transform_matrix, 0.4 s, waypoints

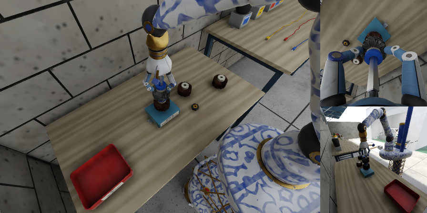R 488 235 219, -1 -1 -100, 88 48 -1, 58, tips 0 -36 146, 32 19 147, -32 19 147. Base. Camera 114 390 669, 52 -20 -83, -42 -90 -5
matrix: -0.477 0.879 -0.005 0.488 0.879 0.477 -0.006 0.235 -0.003 -0.007 -1.000 0.219; gripper: 0.058; thumb: 0.000 -0.036 0.146; index: 0.032 0.019 0.147; middle: -0.032 0.019 0.147
base: 0.000 0.000 0.000

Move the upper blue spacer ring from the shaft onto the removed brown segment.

matrix: -0.477 0.879 -0.005 0.488 0.879 0.477 -0.005 0.235 -0.003 -0.007 -1.000 0.219; gripper: 0.024; thumb: 0.000 -0.024 0.147; index: 0.020 0.012 0.147; middle: -0.020 0.012 0.147
